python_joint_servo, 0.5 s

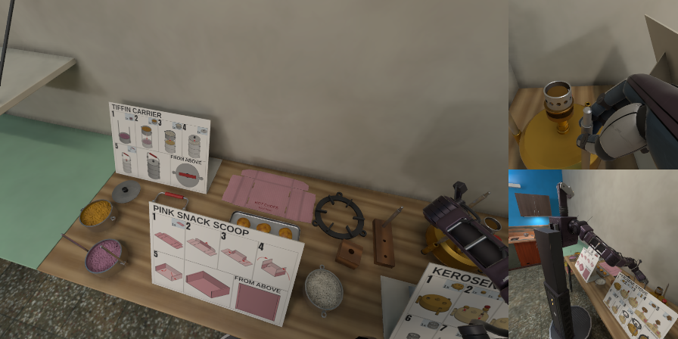R joints 3 59 -21 76 9 -80 161, 357 -611 207, 42 -44 -79, -71 -71 2, 5, tips 13 30 104, 20 47 105, 6 48 106, -9 36 47, -18 35 42. Torso joints 923. Base. Camera 126 -11 818, 62 -5 -78, -8 -100 0
arm.servo_j([0.058, 1.028, -0.359, 1.323, 0.158, -1.398, 2.811])
arm.gripper.move(0.005)
arm.move_thumb(0.013, 0.030, 0.104)
arm.move_index(0.020, 0.047, 0.105)
arm.move_middle(0.006, 0.048, 0.106)
arm.move_ring(-0.009, 0.036, 0.047)
arm.move_little(-0.018, 0.035, 0.042)
torso.move(0.923)
base.move(0.000, 0.000, 0.000)

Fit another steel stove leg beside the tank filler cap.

arm.servo_j([0.052, 1.012, -0.363, 1.311, 0.142, -1.388, 2.824])
arm.gripper.move(0.000)
arm.move_thumb(0.014, 0.043, 0.100)
arm.move_index(0.018, 0.039, 0.103)
arm.move_middle(0.005, 0.042, 0.102)
arm.move_ring(-0.009, 0.035, 0.047)
